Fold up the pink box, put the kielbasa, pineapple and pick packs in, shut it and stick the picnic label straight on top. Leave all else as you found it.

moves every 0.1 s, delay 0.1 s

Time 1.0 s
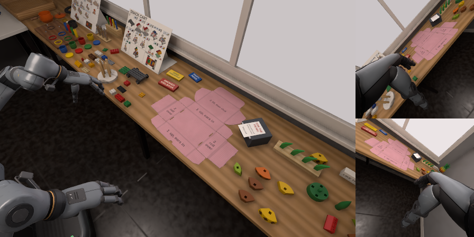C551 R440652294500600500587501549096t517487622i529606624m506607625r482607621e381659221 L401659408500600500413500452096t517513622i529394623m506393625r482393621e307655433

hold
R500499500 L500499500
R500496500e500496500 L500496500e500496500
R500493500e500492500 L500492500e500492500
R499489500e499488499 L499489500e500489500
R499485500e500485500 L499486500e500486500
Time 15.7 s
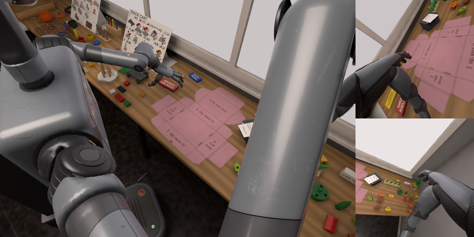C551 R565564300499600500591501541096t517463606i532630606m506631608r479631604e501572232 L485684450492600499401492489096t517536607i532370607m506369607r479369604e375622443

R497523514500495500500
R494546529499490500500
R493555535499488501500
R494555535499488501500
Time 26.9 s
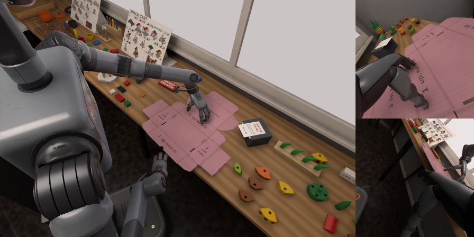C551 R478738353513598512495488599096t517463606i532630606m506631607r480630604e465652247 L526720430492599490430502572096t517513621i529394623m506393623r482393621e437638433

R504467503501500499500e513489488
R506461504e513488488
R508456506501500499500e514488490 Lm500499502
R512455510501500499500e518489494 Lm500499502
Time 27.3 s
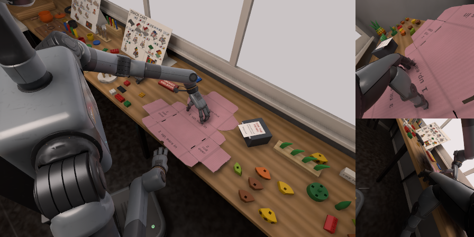C551 R479725354514598513495487599096t517463606i532630606m506631607r480630604e470648242 L526720430493599490430503572096t517513621i529394623m506393624r482393621e437638434

R515455514501501499500e521491499
R519457518502500498500r500501499 Lm500499502
R523460520502500498500 Lt500499500
R525465522
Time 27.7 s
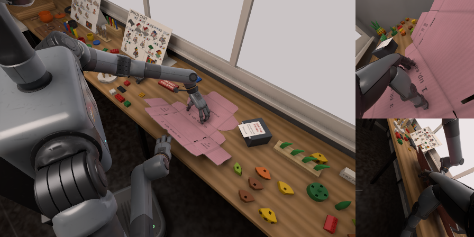C551 R485705359517597515494486599096t517463606i532630606m506631607r480630605e479644242 L526720430493599489430503572096t517513621i529394623m506393624r482393621e437638434

R526470524501500499500
R529480526502500499500r500502498
R531492528 Lt500494502i500504501m500502500
R531502527 Lt500487503i500507502m500504500
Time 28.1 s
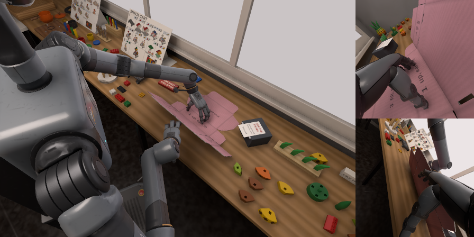C551 R495692369519597517494484598096t517463606i532630606m506631607r480630604e490642249 L526720430493599489430503572096t517513621i529394623m506393625r482393621e437638434

R529508526 L499511500t500483504i499509503m500506501
R527512523 Li500506502m500505502
R523513520 Lt500492503i500501501m500503502
R518508516 Lt500499501i500497499m500502501
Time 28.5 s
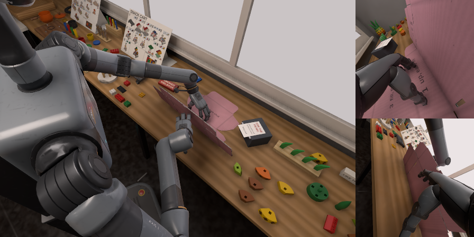C551 R506694378519597518494483598096t517463606i532630606m506631607r479631603e498643259 L526720430492599490431502572093t517506623i528401626m506394624r482393621e437638434

R514503512r500500501 Lt500502500i501495499m500501501
R509501507 Lt500504499i501495498m500500501
R502500502 Lt500504499
R489495489 Lt500505499i500497499
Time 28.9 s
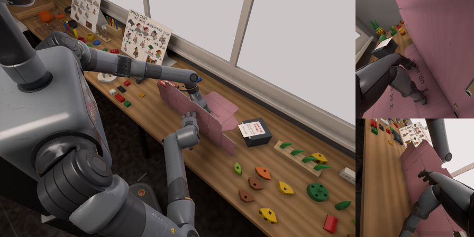C551 R513696384519597518494483598096t517463606i532630606m506631607r479631604e501643265 L526720430492599490431502572092t517505624i529398625m506395623r482393621e437638433

R475488476 Lm500499501
R467486469499500501500 Lt500505498
R465489467497500503500r500501499 Lt500504499i500497499
R466502468496500504500
